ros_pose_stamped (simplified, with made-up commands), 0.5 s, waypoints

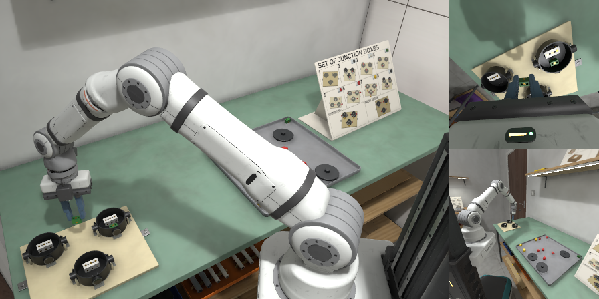R 661 -165 96, -5 13 -99, -95 -32 1, 21. Base. Camera 189 457 824, 9 -79 -60, -99 -12 0
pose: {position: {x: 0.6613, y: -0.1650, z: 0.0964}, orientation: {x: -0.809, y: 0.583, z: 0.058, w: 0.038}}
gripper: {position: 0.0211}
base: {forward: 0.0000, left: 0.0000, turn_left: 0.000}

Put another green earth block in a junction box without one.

pose: {position: {x: 0.7226, y: -0.0922, z: 0.0711}, orientation: {x: -0.896, y: 0.439, z: 0.062, w: 0.028}}
gripper: {position: 0.0003}
